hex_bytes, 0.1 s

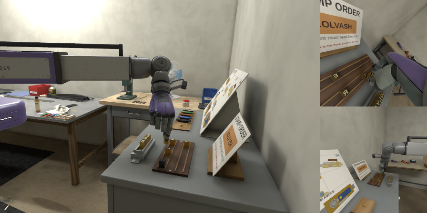R 28 238 583, -1 100 0, 12 0 -99, 0, tips 16 36 121, 16 62 122, 7 32 70, -8 28 64, -17 31 56. Base. Camera 1260, 1 24 97, 100 -4 0

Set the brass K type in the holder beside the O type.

7817D280180C7F05DBFFF800800800800800800800800800800800800800800800800800800
